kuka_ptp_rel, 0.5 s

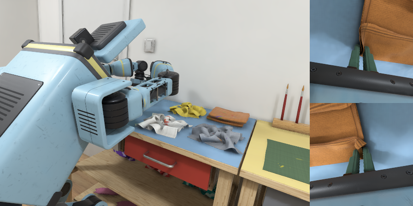R joints 143 9 -90 54 102 -100 -28, 657 -74 796, -8 2 -100, 96 -27 -8, 10. L joints 141 -4 -85 28 92 -105 -73, 694 65 796, -8 2 -100, -96 27 8, 10. Torso joints 159. Base. Camera -310 -637 1058, 85 47 -23, 50 -86 9

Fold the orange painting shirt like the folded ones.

R: PTP_REL {A1 -0.04, A2 0.85, A3 0.30, A4 2.37, A5 0.13, A6 0.18, A7 1.58}
R: GRIP(4.9)
L: PTP_REL {A1 -0.25, A2 2.92, A3 0.51, A4 6.24, A5 0.33, A6 -0.07, A7 3.36}
L: GRIP(4.5)
